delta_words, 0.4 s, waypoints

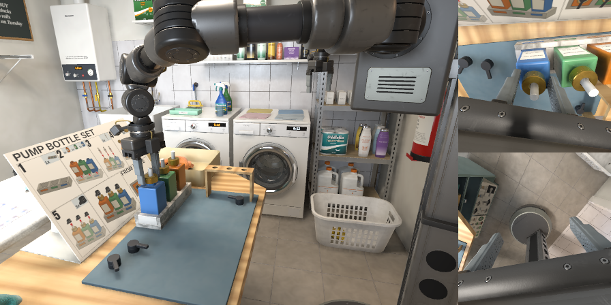R 393 122 1226, 1 100 0, 86 0 51, 110. L -229 304 705, 4 100 -1, 53 -1 85, 45. Base. Camera 453, 0 32 95, 100 1 0

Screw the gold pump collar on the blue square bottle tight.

R away 1 L left 1 tipnear 1 ccw 35 close 19 B500500500
